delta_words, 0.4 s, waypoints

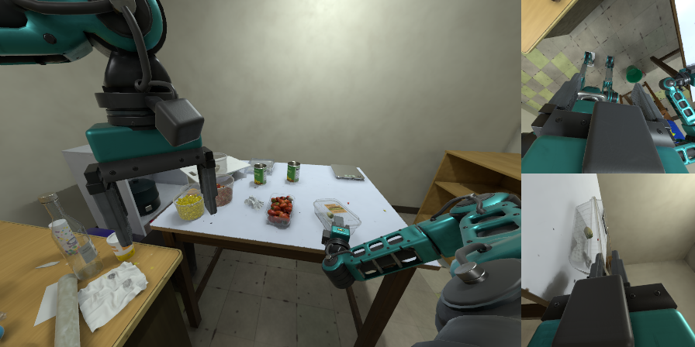R 273 409 487, 38 5 92, 1 -100 6, 16. L -120 149 191, 0 100 0, 82 0 57, 94. Camera 481, 0 41 91, 100 0 0

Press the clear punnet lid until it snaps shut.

R up 3 tipaway 0 open 13 L right 0
